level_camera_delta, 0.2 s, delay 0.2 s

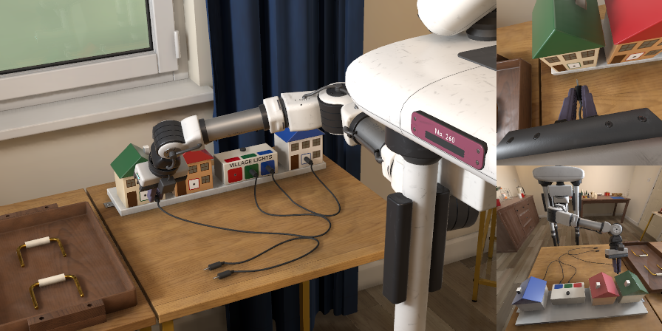R -250 807 1590, -27 83 49, 88 0 48, 11. Base. Camera 878, -2 42 91, 100 4 0

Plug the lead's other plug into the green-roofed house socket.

R488521514501509499489 B500500500
